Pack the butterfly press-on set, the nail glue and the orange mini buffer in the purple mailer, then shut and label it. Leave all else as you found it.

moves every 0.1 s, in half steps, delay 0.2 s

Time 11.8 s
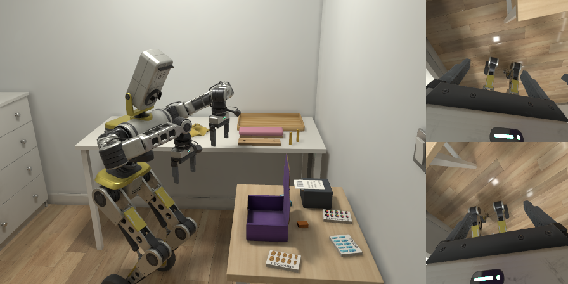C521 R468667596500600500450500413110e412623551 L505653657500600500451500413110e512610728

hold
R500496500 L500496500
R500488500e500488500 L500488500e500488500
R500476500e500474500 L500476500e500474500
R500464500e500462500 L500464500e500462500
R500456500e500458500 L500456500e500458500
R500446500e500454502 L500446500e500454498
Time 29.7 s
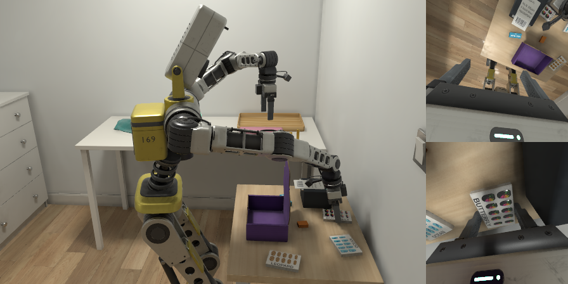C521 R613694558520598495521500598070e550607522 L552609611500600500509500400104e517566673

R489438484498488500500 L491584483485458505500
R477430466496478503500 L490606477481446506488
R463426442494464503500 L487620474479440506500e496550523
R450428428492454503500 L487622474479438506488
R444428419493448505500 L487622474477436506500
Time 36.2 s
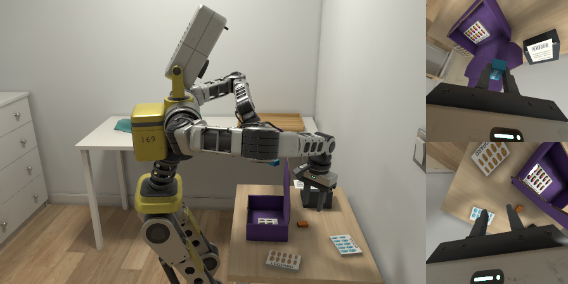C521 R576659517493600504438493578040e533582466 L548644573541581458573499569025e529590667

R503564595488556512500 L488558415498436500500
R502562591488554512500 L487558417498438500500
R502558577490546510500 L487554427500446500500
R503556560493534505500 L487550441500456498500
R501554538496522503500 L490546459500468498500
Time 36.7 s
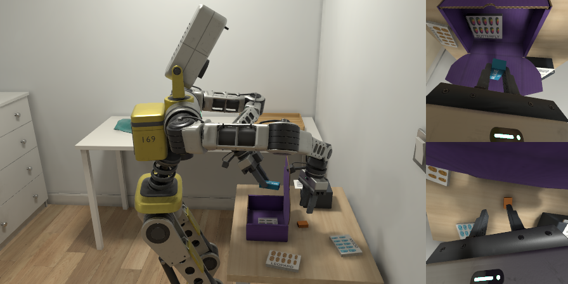C521 R577676541481598498483498598040e548590491 L545660551556581485526500597025e541606626

R501550518498512502500 L493542475500482500500
R501532506 L496528489500492500500
hold
hold
hold
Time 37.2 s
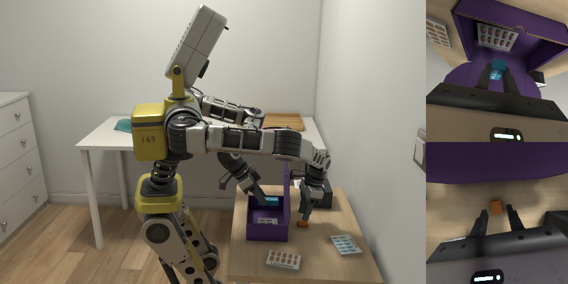C521 R578686547479598499494500600040e550597498 L543668545559581495509500600025e538614614

hold
R500516500500500500497 L500518500
R500534498500502500496 L500540500
R500544498500502500497 L500560500
R502538498500502500500 L500566498
R500524500500502500497 L498560498
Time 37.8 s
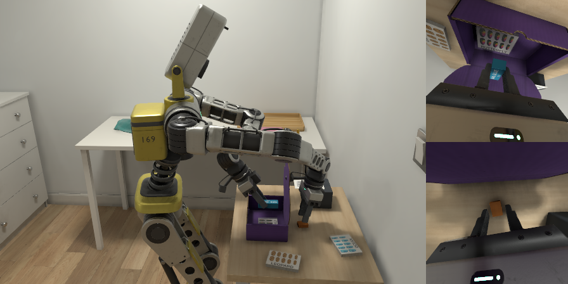C521 R578690546479598499494500600034e550600499 L543674545559581494510500600025e537617614

R500508500 L498546500
R500500500500500498497 L498534500
L500526500500498500508
R500500500500500500497 L500516500
hold
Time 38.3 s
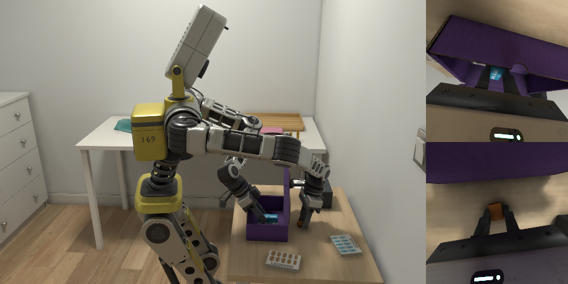C521 R578694546480598499495500600028e550602500 L543687545559581495510500600025e535623612

R500500500500500500497
hold
hold
hold
L500476500
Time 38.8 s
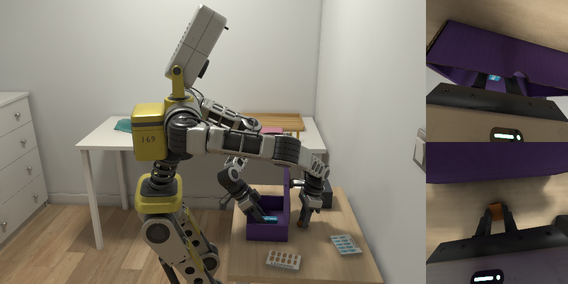C521 R578694546480598499495500600024e550602500 L543688545559581495509500600033e534623612

R500500500500500500497 L498450500498502502500e513470504
R500500500500500500496 L492434499499504506500
R500500500500500500508 L481434497499508514500
L458460495496516531500
L436492493491524548500
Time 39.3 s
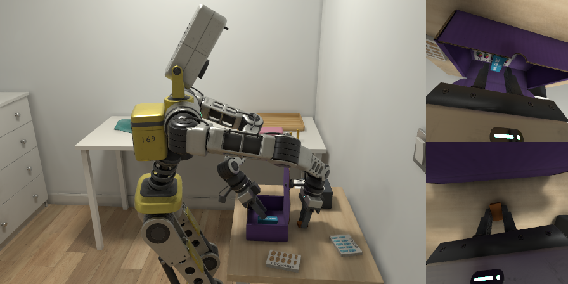C521 R578694546480598499495500600022e550602500 L542678545556583493511501599033e537617615

L412502486481534564500
L398488476469540573500
L401452459452538570500
L411416447439532564500
L433378445427524556500
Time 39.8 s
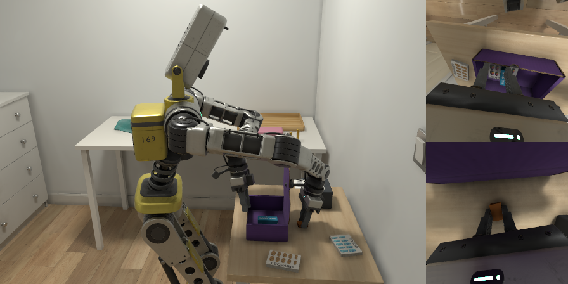C521 R578694546480598499495500600022e550602500 L521673541503595468531530590033e536623630

L458348449417516548500
L486324458412504541500
L507308470409496535500
L531300494410486531500
L553298521412478530500
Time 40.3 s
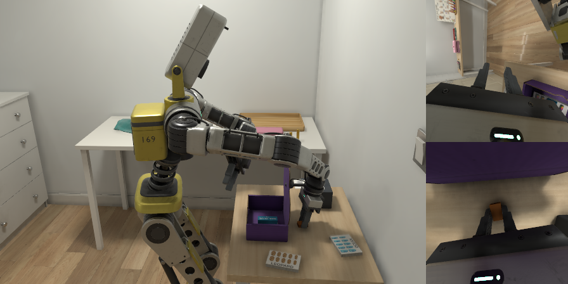C521 R578694546480598499495500600022e550602500 L509635528461543418516590540033e527636641

L569302546414474528500
L577312565416472528500
L584326590420468529500
L590344614423466532500e447554453
L592360636425468534500e449548442
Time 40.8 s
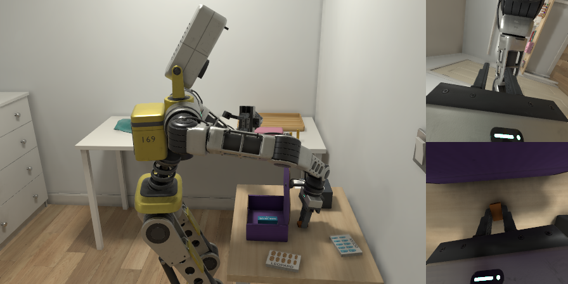C521 R578694546480598499495500600022e550602500 L525583538480463409492593464033e514650639

L593378650425470536500e460534438
L595406664426470542500e469522455
L601438673430470549500
L606484657446470559500
L610526632461472566500e510474608
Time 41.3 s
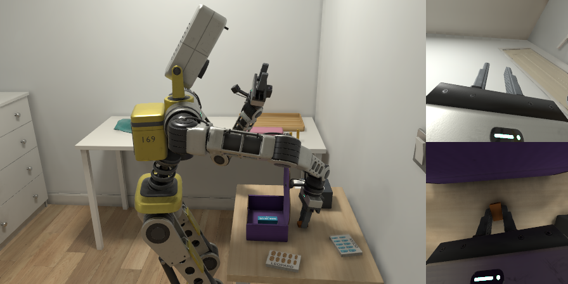C521 R578694546480598499495500600022e550602500 L549551577523415452487546412033e506658630

R500484502 L610568610479474575500e501460630
R500462502 L603610587497476586500e489446640
R501444516500496500500 L581644564517480590500e473434641
R497438541500492502500 L552668541535488589500e465426628
R495438570500488502500 L532680529543494588500e467422608
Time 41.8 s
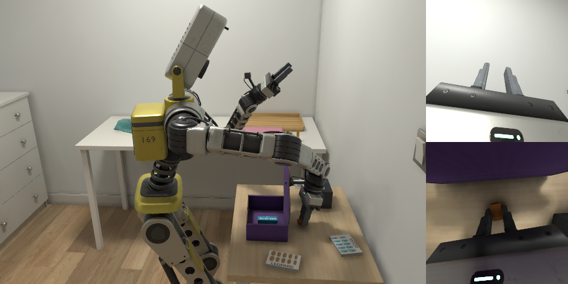C521 R578689547480598499495500600022e550598499 L576567607581444482491519402033e504646665

R495444594500482500500 L521682527544496587500
R496448609500480500500 L495672517546510583500
R496450613500480500500 L460660501545530579500
R492450613500478500500 L418636485537552568500
R490450614500474500500 L383610471525570560500
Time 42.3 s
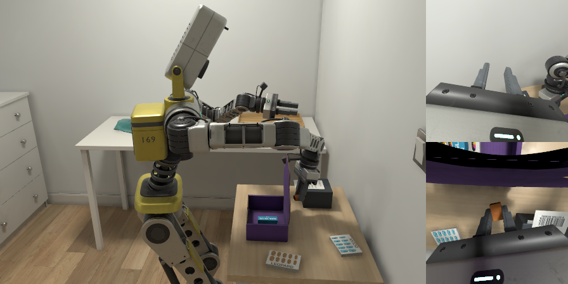C521 R577674569479598496481500598022e552593517 L581613614593525475466543416033e496627686

R476452600500466500500 L363592464518578554500
R454460580500452500500 L357584461516582552500
R436474540502442498500e493472528 L361576462515578548500
R427492499500438500500e500464488 L372568469512572545500
R424504461500436500500e509468458 L396554474509560537500
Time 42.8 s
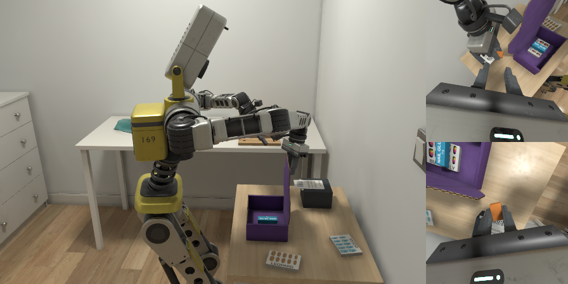C521 R569662595482598489449500586022e548589538 L548641607538572442408524469033e485614695

R426514438500436502500 L424538483507544527500
R432520419500436502500 L455522490505526515500
R442526403500438502500
R449528402500444500500 L498502498500502502500
R457528412498454500500
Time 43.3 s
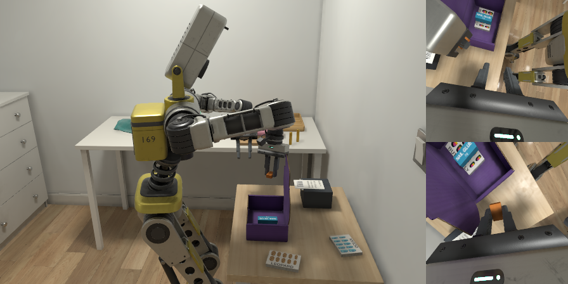C521 R550664580492598482409500543022e551583522 L528651602495581441400501510033e489618693

R470532434498466500500
R482538459498478502500
R490530477498488502500
R494514491500496500500
hold
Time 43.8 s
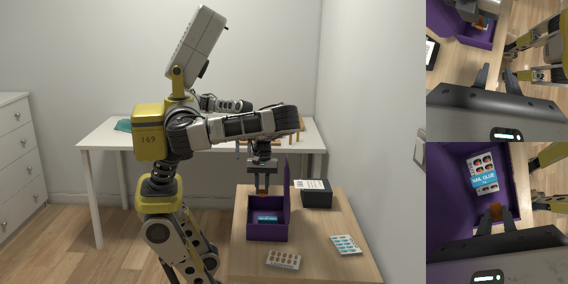C521 R542673562498598479401500510022e551584512 L528651602495581441400500510033e489618693

hold
hold
hold
R502518500
R502538500
R500556500
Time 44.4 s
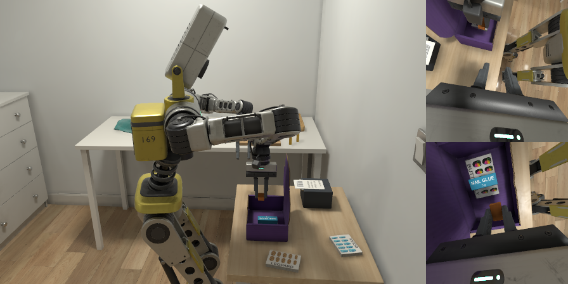C521 R541675562498598480400500510022e551585511 L528651602495581441400500510033e489618693

R498564500
R500558500500502500500e502530520
R500544500e501522516
R500532500e499520508
R500526500500500500512
